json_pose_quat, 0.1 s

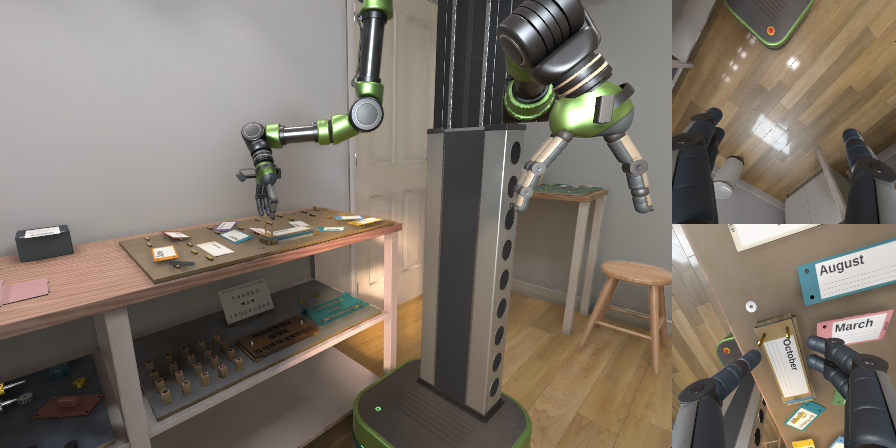R 369 -386 104, 0 0 -100, -18 -98 0, 49, tips 0 -34 145, 12 33 147, -12 32 147. L 321 391 214, 0 0 -100, -58 82 0, 126, tips 0 75 145, 12 -74 147, -12 -74 147. Base. Camera 872 527 295, -63 -74 -22, -76 65 -3
{"right": {"position": [0.369, -0.386, 0.104], "rotation": [0.000, 0.996, -0.093, -0.001], "gripper": 0.049, "thumb": [0.000, -0.034, 0.145], "index": [0.012, 0.033, 0.147], "middle": [-0.012, 0.032, 0.147]}, "left": {"position": [0.321, 0.391, 0.214], "rotation": [0.000, -0.304, 0.953, 0.001], "gripper": 0.126, "thumb": [0.000, 0.075, 0.145], "index": [0.012, -0.074, 0.147], "middle": [-0.012, -0.074, 0.147]}, "base": [0.000, 0.000, 0.000]}

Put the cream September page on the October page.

{"right": {"position": [0.393, -0.399, 0.105], "rotation": [0.001, 0.981, -0.195, -0.001], "index": [0.012, 0.032, 0.146]}, "left": {"position": [0.322, 0.391, 0.214]}}
